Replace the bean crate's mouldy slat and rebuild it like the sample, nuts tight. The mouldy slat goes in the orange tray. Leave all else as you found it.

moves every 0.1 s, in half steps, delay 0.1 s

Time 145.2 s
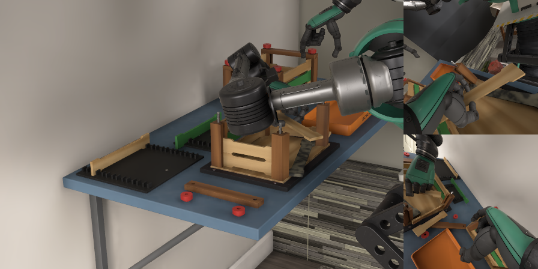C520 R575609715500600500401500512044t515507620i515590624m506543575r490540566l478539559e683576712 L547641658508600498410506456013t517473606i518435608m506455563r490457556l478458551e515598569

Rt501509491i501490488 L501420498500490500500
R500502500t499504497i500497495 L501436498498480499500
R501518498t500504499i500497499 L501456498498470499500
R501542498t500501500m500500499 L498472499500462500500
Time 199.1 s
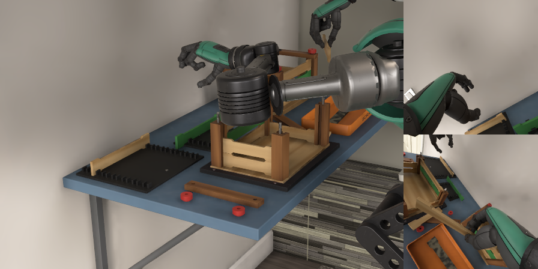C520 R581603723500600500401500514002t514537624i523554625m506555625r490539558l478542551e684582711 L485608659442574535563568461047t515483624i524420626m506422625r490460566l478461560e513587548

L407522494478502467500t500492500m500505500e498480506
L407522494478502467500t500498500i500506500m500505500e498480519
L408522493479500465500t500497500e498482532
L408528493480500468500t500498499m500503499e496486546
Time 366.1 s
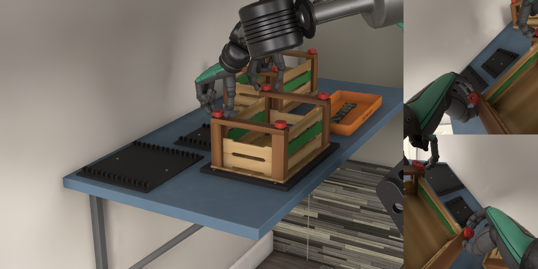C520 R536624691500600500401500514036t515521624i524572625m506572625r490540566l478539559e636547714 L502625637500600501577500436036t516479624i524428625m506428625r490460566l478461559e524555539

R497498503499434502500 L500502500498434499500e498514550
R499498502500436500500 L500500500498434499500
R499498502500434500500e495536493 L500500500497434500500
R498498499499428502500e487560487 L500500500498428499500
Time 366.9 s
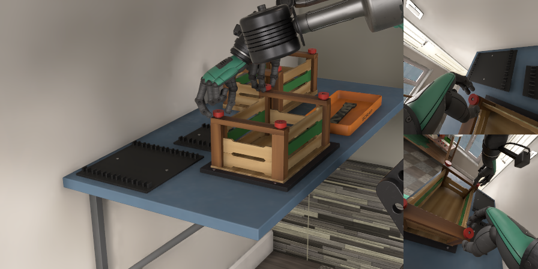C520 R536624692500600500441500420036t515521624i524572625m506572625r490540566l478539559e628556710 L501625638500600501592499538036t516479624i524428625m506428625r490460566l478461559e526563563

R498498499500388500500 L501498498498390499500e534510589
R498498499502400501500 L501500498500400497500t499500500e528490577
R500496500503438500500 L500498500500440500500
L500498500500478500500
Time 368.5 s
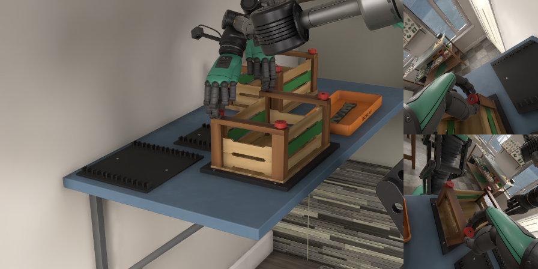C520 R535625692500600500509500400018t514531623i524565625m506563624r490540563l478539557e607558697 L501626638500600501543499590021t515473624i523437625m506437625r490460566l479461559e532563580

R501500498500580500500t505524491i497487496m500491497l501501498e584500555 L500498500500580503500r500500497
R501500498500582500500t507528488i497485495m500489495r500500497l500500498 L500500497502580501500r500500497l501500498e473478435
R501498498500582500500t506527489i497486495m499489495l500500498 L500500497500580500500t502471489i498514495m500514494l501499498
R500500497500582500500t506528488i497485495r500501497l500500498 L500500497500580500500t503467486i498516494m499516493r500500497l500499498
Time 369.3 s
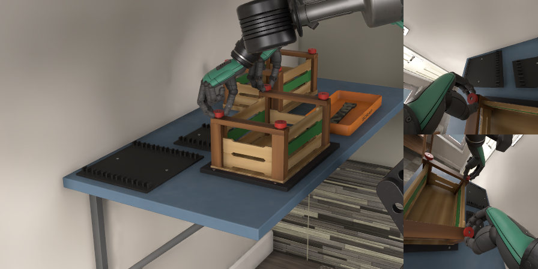C520 R536625692500600500413500450017t514531623i524564625m505562624r491541557l479541552e636554713 L502626638500600500600500497018t516471624i523438625m505438625r491460559l479460553e523556554

R500500497500572500500e515496504 L497498497503572500500
R500500497500574500500t508533485r500502499 L497500497500572500500t501466485i498517493r499499499l500499499
R498500499501576498500 L498500499500574500500e501478457
R497500500501580498500 L498500499500578500500t501468486i497516494m500516492r499499499
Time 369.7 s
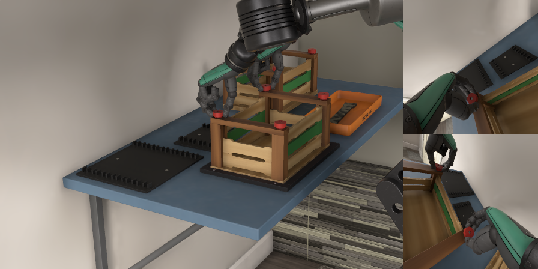C520 R536624692500600500400500500017t512532623i525564625m506563624r490542556l478542551e639552714 L502626638500600500585500447018t516470624i524438625m505438625r490459558l479459552e523552543

R497498500501580498500 L498500499501578498500
R497498500501576498500 L498500499501574498500e499472489
R499498502503570500500 L497500500501568498500t500468487i498515494r500499499
R497498503503566500500t510533485i496483494m500486494 L497500500500564500500
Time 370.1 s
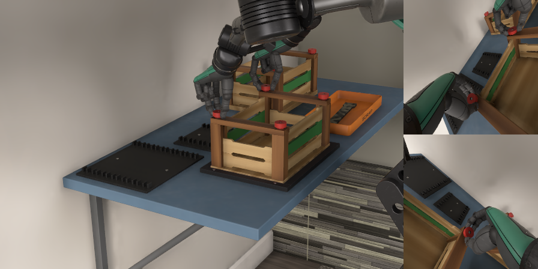C520 R535624691499600499415500553017t512531623i525563625m506563624r490543556l478542551e634556712 L502626637500600500544500410018t516471624i523438625m506438625r490458557l478458551e523547537

R497498503501566498500e449514477 L497500500500564500500
R497498503501568498500 L497498500500568500500
R497498503503574497500 L500498503503574500500t499468486i498518493m500514493
R497498503501578496500 L502498501503580500500t499471488i498517494m500512495r500499499
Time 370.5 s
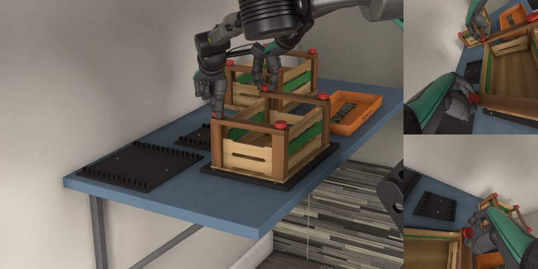C520 R535624691498600499448500586017t512531623i524563625m507563624r490543556l478542551e625559708 L501626637500600499500499400018t516470624i523437625m506439624r490458556l478458551e523548539

R497498503500582497500t511534484e438518455 L502498501502582501500t497478492i498513496m500509497l500500499e500526554
R499498504501584498500 L502498501500582500500t498475491i498514495m499510496
R499498504501584498500 L502498501500584500500t498473489i498516494m499511495
R500498503500574497500t516534484i497485494m498485493 L503498500502574501500t499470488i498518493m499512494
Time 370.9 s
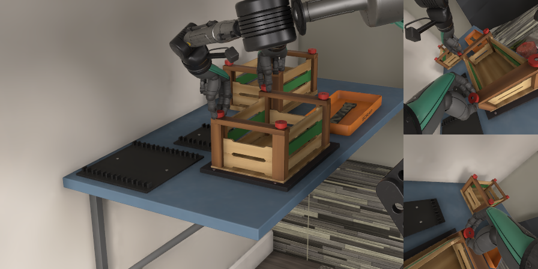C520 R535625691499600500502500600017t509531623i524562624m507563624r490543556l478542551e613564699 L501626637500600500446500416018t516470624i524436625m507439625r490457555l478458550e523554549

R500498503500554497500 L501498498502552501500t498471488
R502498501501538498500t519533485i497487495 L501498498500536500500t497469487i496519493m500512494l500500501
R503498500500498500500 L501498498500498500500t494469486
Rt521533485
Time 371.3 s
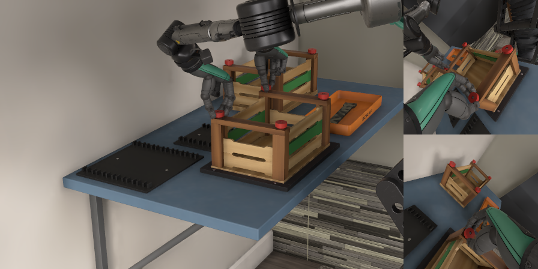C520 R535625691499600500541501591016t507531623i524561624m505564624r490543556l478542551e606567692 L501626638501600501417501444016t520470624i525436625m505441624r490457555l478458550e524556562

Lm500510495
hold
Rt519534484i497485494
Lt492470487
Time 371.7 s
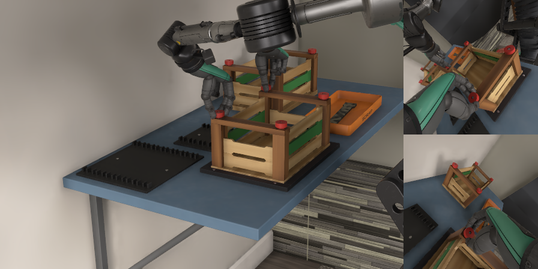C520 R535625691498600500534501594017t509531623i524562625m505563624r490543556l478542551e608567694 L501626637501600501421501438016t519469624i525436625m505441625r490457555l478458551e524557559

L502498501499502502500t492472488i497519493m501510495
hold
Rt520534484i497484494 L502498501499512502500t491473489i497517494m501509496
L503498500499526502500t490474489m500508496
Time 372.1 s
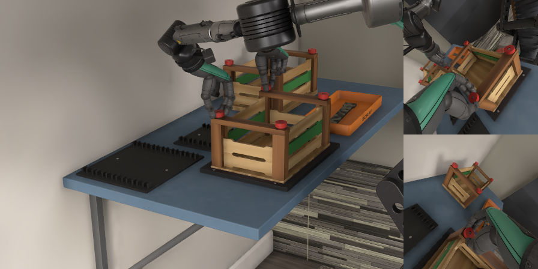C520 R535625691498600500534501594017t510531623i524562625m505563624r490543556l478542551e608567694 L501626638500600501421501439016t519470624i526436625m506441625r490457555l478458551e524557560

L503498500499536502500
L503498500499538502500t489475490i496516494m500507497
L503498500500530500500i496517494
Lt495474490i496520493m501508497
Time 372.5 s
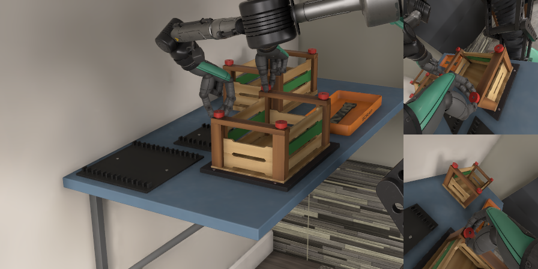C520 R535625691498600500534501594017t510531623i524562625m505563624r490543556l478542551e608567694 L501626638500600501409500458013t508467623i524436625m506443624r490457555l478458551e526557567

Lt512480493i498516495m500509495
Lt514488497i498514496m500507497
Lt513496500i499510497m499505498l501500500
Lt510504504i499506499m499503500
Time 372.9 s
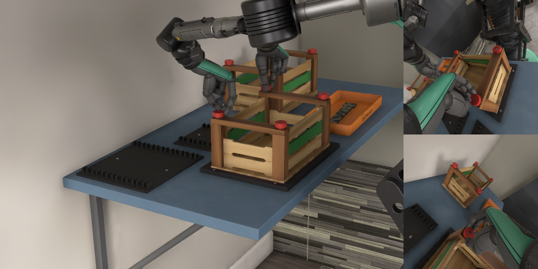C520 R535625691498600500534501594017t511530624i524562625m505562624r490543556l478542551e608567694 L502625639500600501407500462000t505452618i524441625m507446623r490457555l478458551e526557570

L492500491497500500500t510507504i499504499m499501500
L492500491497506500500t510509505i499503500m500501500
L492502491499516502500t510511505i499503499m500499500r500501501l500500501
L492502488499524502500i499502499r500501503l501501502
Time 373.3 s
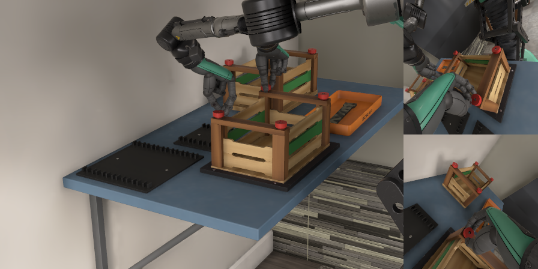C520 R535625691498600500534501594017t511530624i524562625m505562624r490543556l478542551e608567694 L503625639500600501406501466000t506453619i524440626m506446624r490457555l478458551e527557571

L492502488499524502500t509512504r500501504l501501503
L490502490497516500500m500499500r500501504l501501503
Lt508511504r500501503l500501503
Lt508511505i500502500r500501503
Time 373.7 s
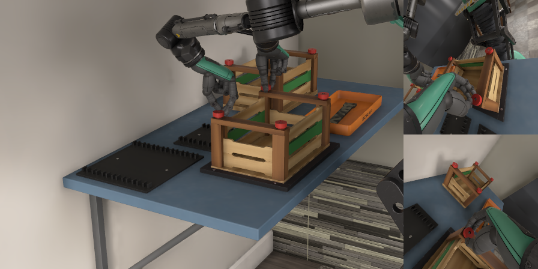C520 R535625691498600500534501594017t511530624i524562625m505562624r490543556l478542551e608567693 L503625639500600501402501480000t507455619i523440625m506443625r490458559l479459554e529557577

Rt519533484m500487493 L489504488499500502500l500501502
Lt508511504
Lr500500501l501500501
Rt516532486i497485494m500488494 Lt508512504i500502499r500500501l501500501
R496498502t508515496i498493498m500495498
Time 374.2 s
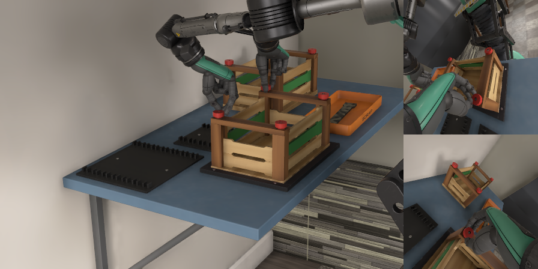C520 R536625691498600500534501594017t512530624i524562625m505562623r490543556l478542551e608567693 L503625639500600501402501481000t507455620i524440626m506442625r490459563l479461557e529556578

R496496502t499500500i500501500m500501500 Lr500500501l500500501
Rt500499500m500501500
Rt501499500i500502500m500502500 L492508488
Rt502499500i500503500m500502500
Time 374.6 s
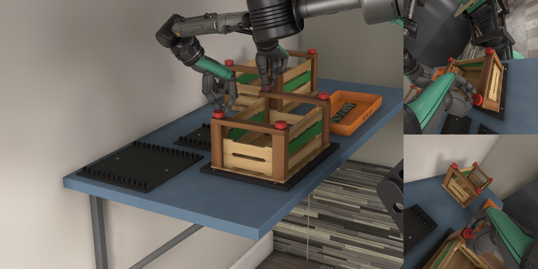C520 R535624691498600500534501594020t509528624i524563625m505563624r490543556l478542551e608566693 L502624639500600501402501481000t507456620i524439626m506443625r490459564l479461558e529556578

R498498499t503498499i500504500m500504500
R498486499500498497500t505491500i500510500m500511501r500498504l501498502
R498470499500494500500t506487500i500511501m501513502l501497503
R498470499500466500500t504490500m501509501r500498507l501498506
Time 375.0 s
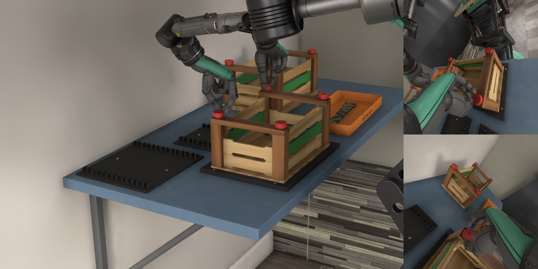C520 R535622692498600500534501594034t513522624i524570625m505571624r490542557l479541552e608566693 L503624639500600501402501481000t507456620i524439626m506443625r490459564l478461558e529556578

R500484497500432500500t501496500r500500504l500499503e542476547
R501494498501408498500t500501500r500500503l500500502e560472556
R501498498498400499500r500500502l500500502
R498496499498398499500
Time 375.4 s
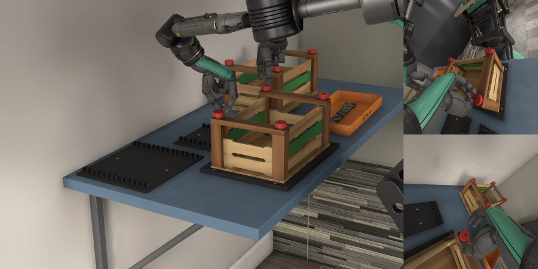C520 R535619692499600500483500599046t515515624i524576626m506577625r490541563l479539556e615562702 L502624639500600501402501481000t507456620i524439626m506443625r490459564l478461558e529556578

R500498497500398500500i500501500r500500502e576474546
R498496496499396502500r500500502l500500502
R498496496497396500500
R497496497499398502500r500499501e556474522
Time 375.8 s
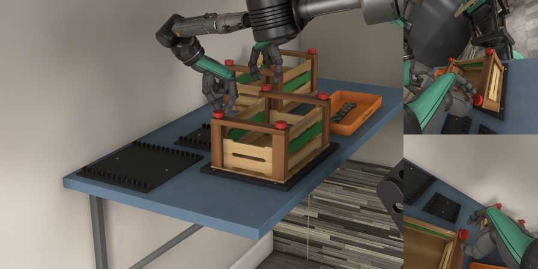C520 R536618691500600499421501561046t515516624i524577626m506577625r490541565l478539559e631557711 L503624639500600501402501481000t507456620i524439626m506443625r490459564l478461558e529556578

R496496499499402502500
R496494502499418502500
R496494502497438503500
R496496499499462502500
